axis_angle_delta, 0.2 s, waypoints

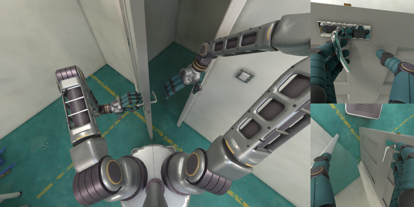R 537 -225 1135, -5 25 -97, -13 96 26, 202, tips 0 -119 232, 37 116 235, 0 116 235, -37 116 235. L 574 92 950, 19 -98 -5, -9 3 -100, 88, tips 0 61 232, 37 -58 235, 0 -55 234, -37 -58 234. Camera 42 -4 1921, 47 -3 -88, -7 -100 0

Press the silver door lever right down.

right position: 2.0 2.7 -0.1; rotation: 0.95 -0.24 0.19 2.6; thumb: 0.0 0.0 0.0; index: 0.0 0.0 0.0; middle: 0.0 0.0 0.0; ring: 0.0 0.0 0.0
left position: 0.1 2.1 0.3; rotation: 0.04 -0.89 -0.45 4.4; gripper: 9.0; thumb: 0.0 0.0 0.0; index: 0.0 0.3 0.1; middle: 0.0 -0.3 0.0; ring: 0.0 0.0 0.0
